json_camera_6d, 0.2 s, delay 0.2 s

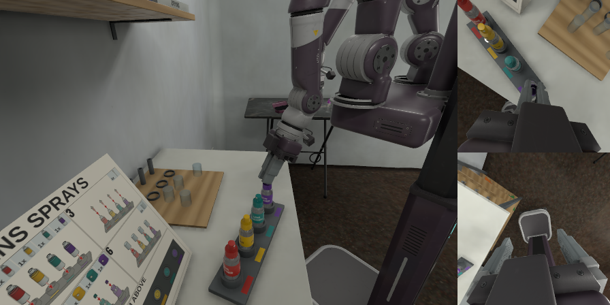R 343 -201 987, 3 90 44, 80 -29 53, 94. L 102 67 632, -38 88 29, -29 -41 86, 13. Base. Camera 1284, -3 -90 -44
{"right": {"position": [0.343, -0.201, 0.987], "rotation": [-0.598, -0.336, 0.727, 0.800, -0.289, 0.525], "gripper": 0.094}, "left": {"position": [0.102, 0.067, 0.632], "rotation": [-0.877, -0.243, -0.414, -0.294, -0.411, 0.863], "gripper": 0.013}, "base": [0.000, 0.000, 0.000]}

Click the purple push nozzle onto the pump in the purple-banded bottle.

{"right": {"position": [0.344, -0.201, 0.987], "rotation": [-0.599, -0.336, 0.727, 0.800, -0.287, 0.526], "gripper": 0.094}, "left": {"position": [0.102, 0.064, 0.631], "rotation": [-0.876, -0.245, -0.415, -0.294, -0.411, 0.863], "gripper": 0.006}, "base": [0.000, 0.000, 0.000]}
